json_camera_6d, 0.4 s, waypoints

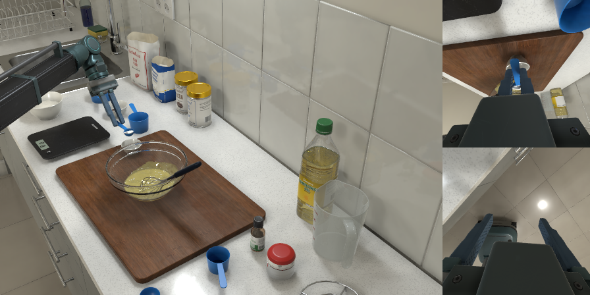R -49 544 626, 1 84 55, -24 53 -81, 80. L -310 -79 1475, 40 92 -1, 82 -35 46, 11. Camera 1748, -1 -83 -55
{"right": {"position": [-0.049, 0.544, 0.626], "rotation": [0.970, 0.128, -0.205, -0.241, 0.535, -0.810], "gripper": 0.080}, "left": {"position": [-0.310, -0.079, 1.475], "rotation": [-0.414, 0.193, 0.889, 0.816, -0.354, 0.457], "gripper": 0.011}}

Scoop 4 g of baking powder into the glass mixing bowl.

{"right": {"position": [-0.049, 0.544, 0.625], "rotation": [0.972, 0.122, -0.198, -0.233, 0.536, -0.811], "gripper": 0.080}, "left": {"position": [-0.308, -0.079, 1.472], "rotation": [-0.413, 0.191, 0.890, 0.817, -0.355, 0.455], "gripper": 0.000}}
